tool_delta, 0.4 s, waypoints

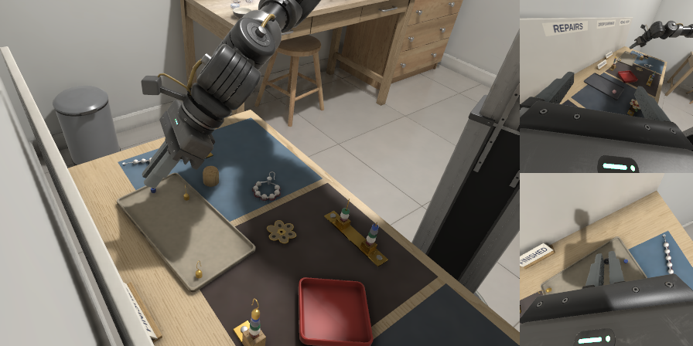R -159 434 488, -60 77 -23, -35 0 94, 10. L 359 293 14, -88 24 41, 43 7 90, 110. Base. Camera 507, 3 65 76, 100 -4 0

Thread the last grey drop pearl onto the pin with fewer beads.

R444443429520507478490 L500500500 B500500500
